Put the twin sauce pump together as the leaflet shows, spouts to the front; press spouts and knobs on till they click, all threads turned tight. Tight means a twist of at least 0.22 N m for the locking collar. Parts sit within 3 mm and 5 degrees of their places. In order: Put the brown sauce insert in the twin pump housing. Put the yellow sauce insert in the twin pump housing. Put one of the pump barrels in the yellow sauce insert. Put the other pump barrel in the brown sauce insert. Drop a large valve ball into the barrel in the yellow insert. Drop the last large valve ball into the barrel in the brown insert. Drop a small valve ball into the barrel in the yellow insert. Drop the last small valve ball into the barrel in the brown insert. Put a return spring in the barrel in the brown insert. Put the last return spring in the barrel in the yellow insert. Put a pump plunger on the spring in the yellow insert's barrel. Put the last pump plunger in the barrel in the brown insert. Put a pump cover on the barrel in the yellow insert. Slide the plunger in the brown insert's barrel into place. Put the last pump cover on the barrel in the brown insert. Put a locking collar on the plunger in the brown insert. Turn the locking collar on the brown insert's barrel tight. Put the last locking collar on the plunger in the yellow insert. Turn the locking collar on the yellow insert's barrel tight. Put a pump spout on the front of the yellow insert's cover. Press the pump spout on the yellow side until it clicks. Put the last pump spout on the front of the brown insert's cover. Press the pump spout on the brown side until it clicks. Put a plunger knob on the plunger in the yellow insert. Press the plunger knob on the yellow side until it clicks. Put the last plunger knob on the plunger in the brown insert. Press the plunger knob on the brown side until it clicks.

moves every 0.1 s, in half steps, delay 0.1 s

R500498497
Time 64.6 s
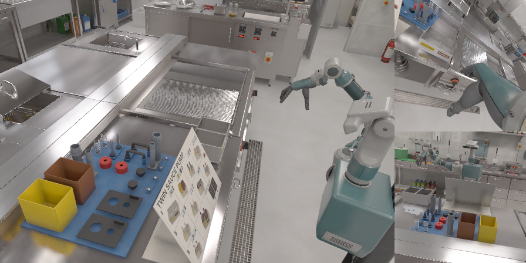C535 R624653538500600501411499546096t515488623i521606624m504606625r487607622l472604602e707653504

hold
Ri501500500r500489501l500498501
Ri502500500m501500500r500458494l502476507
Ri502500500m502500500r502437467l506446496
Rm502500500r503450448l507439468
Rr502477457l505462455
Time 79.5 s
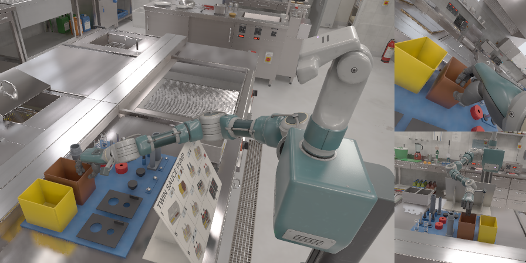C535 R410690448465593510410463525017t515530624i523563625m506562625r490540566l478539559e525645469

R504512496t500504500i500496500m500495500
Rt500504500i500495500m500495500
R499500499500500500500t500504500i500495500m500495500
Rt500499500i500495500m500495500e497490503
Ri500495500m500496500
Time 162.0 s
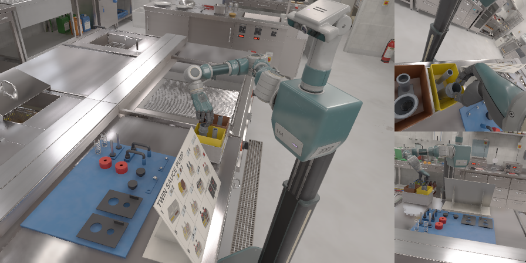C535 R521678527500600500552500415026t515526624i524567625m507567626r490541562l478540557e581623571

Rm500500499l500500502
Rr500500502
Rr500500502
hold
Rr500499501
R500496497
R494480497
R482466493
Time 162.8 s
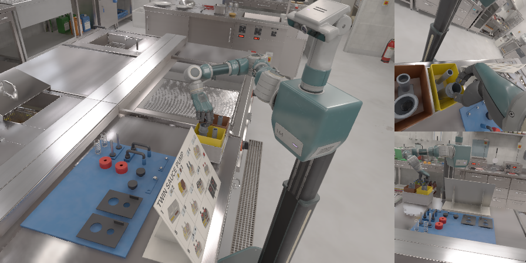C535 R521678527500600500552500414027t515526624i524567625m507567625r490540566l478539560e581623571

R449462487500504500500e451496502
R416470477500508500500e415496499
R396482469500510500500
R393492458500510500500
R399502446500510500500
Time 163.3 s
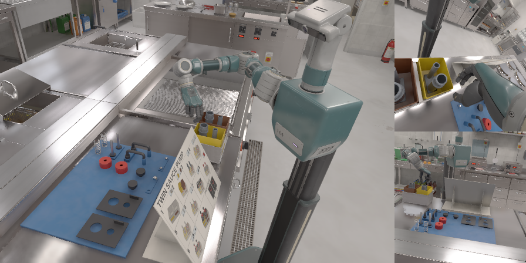C535 R507671523500600500548500412027t515526624i524567625m507567625r490540566l478539560e566621570

R406508436500510503500
R417516428500512503500
R427524421500512503500
R439534413501512501500
R450540407499510501500
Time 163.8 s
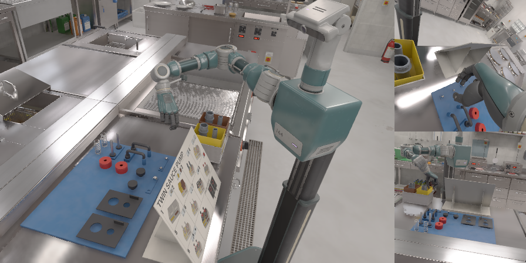C535 R481674505500600500539500408027t515526624i524567625m507567625r490540566l478539560e536612562

R462550404499510501500
R470558407499510501500
R482568413500508503500
R490578421500508503500
R496588435e445508450
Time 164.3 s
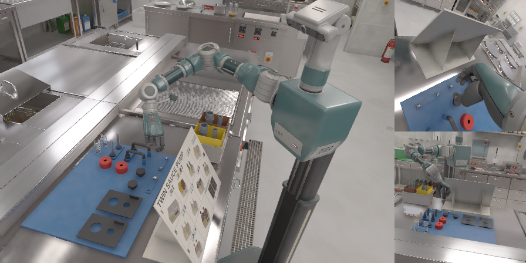C535 R472686484501600500532500405027t515526624i524567625m507567625r490540566l478539560e521611552

R501590450499504501500e455520454
R502580472e473530468
R507562487e484530482
R506534497
hold
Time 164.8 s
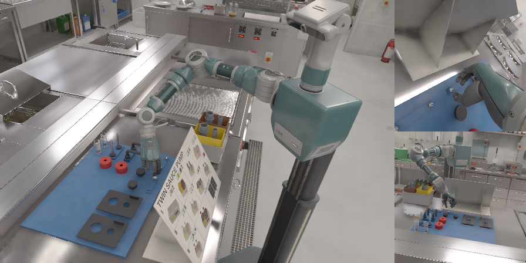C535 R471707473500600500529500404027t515526624i524567625m507567625r490540566l478539560e511616542

hold
R504500499
hold
hold
hold
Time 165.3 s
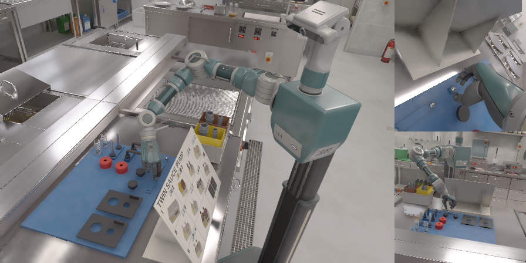C535 R471708473500600500529500404027t515526624i524567625m507567625r490540566l478539560e511617541

hold
hold
R506498500
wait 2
R503498500
hold
R503500500
R503516500500502500500
R504534499
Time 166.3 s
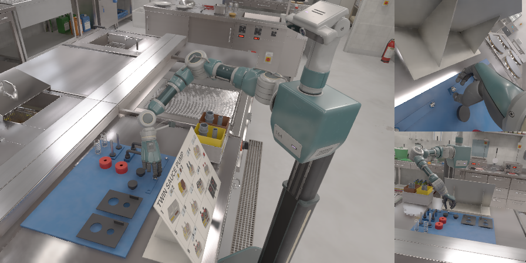C535 R471708473500600500529500404027t515526624i524567625m507567625r490540566l478539560e511617542

R504540499
R504532499
R503516500
hold
R504498499
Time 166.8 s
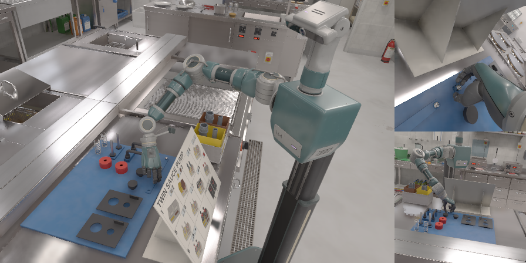C535 R471716474500600500528500404027t515526624i524567625m507567625r490540566l478539560e509620539

Rt500503500i500497500m500498500
Rt500505500i500495500m500496500
Rt500505500i500494500m500496500
Rt500505500i500494500m500496500
Rt500504500i500494500m500496500
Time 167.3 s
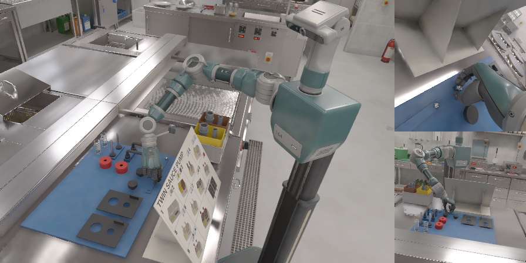C535 R471716474500600500528500404019t515530624i524563626m507564625r490540566l478539560e509620539

Rt500504500i500494500m500495500
Rt500499500i499494500m500501500
Rt500503499i499498499m500499499
Rt501506498m499498499r500501498l501500498
Rr500500497
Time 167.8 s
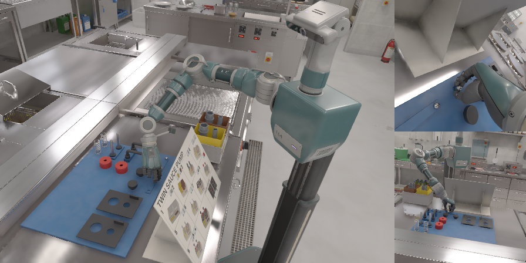C535 R471716473500600500528500404013t515531625i524557626m507562625r490540566l478539560e509620539

Rl501500497
Ri499497499r500500497
Rt500504499l500501498
R501496499
R501478499
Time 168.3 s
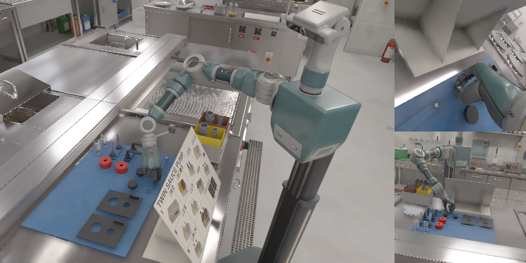C535 R471716474500600500528500404012t515533624i524558626m506562625r491540562l479540556e509620540

R503452500
R509422506
R513404515
R523398531
R533402543
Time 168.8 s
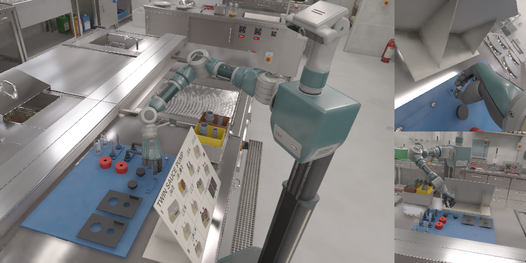C535 R472703475500600500528500404012t515533624i524558625m506562625r491540561l479540555e514615545

R545412557
R552422567
R558436575
R559444580
R562452582e598520542
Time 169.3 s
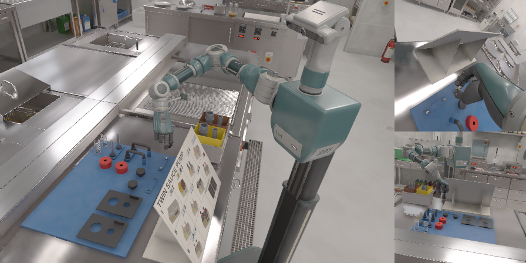C535 R483681490499600500528500404012t515533624i524558625m506562625r491540561l479540555e534614561

R565458585t499504499r499501499e605528538
R568468588
R569474589
R568478591
R568482591e593520507
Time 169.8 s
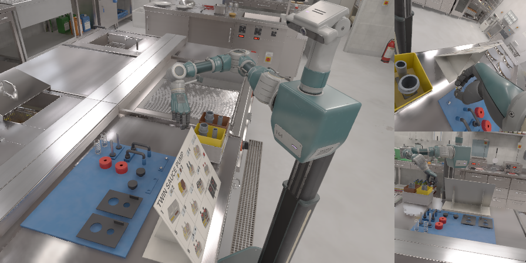C535 R499672512499600499528500404012t514533624i523557625m506562625r490541561l479540555e561620570

R568486591e591518501
R568490591e586514497
R568496594e579508493
R567502592e575498492
R565508588e564478492
